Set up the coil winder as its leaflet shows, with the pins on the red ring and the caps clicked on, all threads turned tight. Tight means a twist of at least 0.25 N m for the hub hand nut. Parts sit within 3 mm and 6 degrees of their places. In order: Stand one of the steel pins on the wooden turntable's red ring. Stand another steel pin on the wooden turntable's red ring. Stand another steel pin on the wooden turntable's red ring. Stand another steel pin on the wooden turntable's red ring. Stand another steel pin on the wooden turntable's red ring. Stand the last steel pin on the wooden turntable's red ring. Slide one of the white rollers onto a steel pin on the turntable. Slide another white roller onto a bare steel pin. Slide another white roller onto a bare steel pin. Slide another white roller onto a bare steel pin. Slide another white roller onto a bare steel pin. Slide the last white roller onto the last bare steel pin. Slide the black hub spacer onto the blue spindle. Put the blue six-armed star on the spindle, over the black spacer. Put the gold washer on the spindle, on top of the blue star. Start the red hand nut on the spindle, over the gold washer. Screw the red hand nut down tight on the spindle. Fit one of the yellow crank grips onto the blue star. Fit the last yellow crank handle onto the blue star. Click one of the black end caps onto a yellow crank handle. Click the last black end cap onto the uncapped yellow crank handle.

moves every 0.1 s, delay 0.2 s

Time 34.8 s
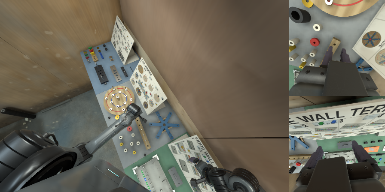C568 R582688212500600500552500415094e623586158 L488714292500600501577500564028e423649231 E529568

L514507464
L510504476
L505502489
L502501497
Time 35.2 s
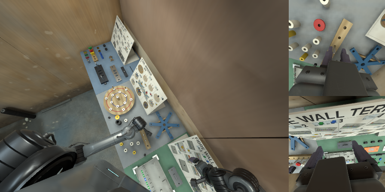C568 R582688212500600500552500415094e623586158 L496718272500600501577500564028e417648232 E529568

hold
hold
L500506499
L500514499
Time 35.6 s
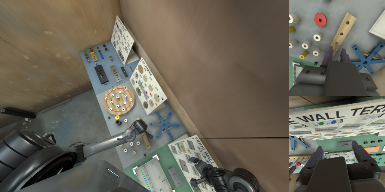C568 R582688212500600500552500415094e623586158 L497719269500600500577500564028e417648232 E529568

L500522499
L500526500
L501523500
L500515500
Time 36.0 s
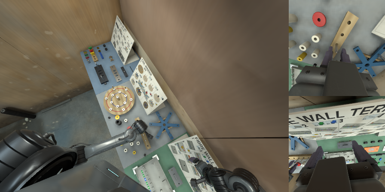C568 R582688212500600500552500415094e623586158 L497725269500600500577500564028e419648230 E529568

L500507500
hold
hold
L500500500500500500472
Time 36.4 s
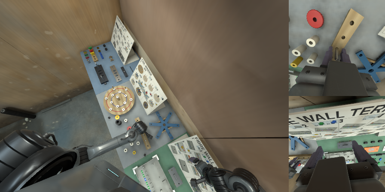C568 R582688212500600500552500415094e623586158 L498732269500600500577500564028e422649229 E529568

hold
hold
hold
hold
hold
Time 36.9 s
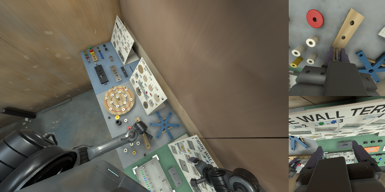C568 R582688212500600500552500415094e623586158 L498732269500600500577500564016e422649229 E529568

hold
hold
L500490500
L500479501
L497467503
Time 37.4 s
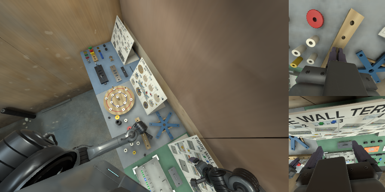C568 R582688212500600500552500415094e623586158 L498731269500600500577500564009e422649229 E529568

L492460507
L480470517
L469484527
L463495531
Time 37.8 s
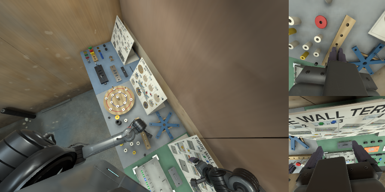C568 R582688212500600500552500415094e623586158 L495717272500600501577499564009e417648231 E529568

L462500533
L461502534
L461501534
L461501533
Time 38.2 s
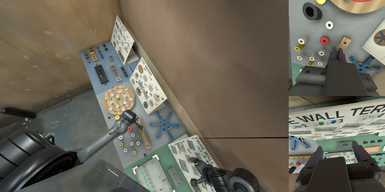C568 R582688212500600500552500415094e623586158 L479715285500600500577500564009e416646223 E529568

L461502533
L461502534
L461501533
L461500533
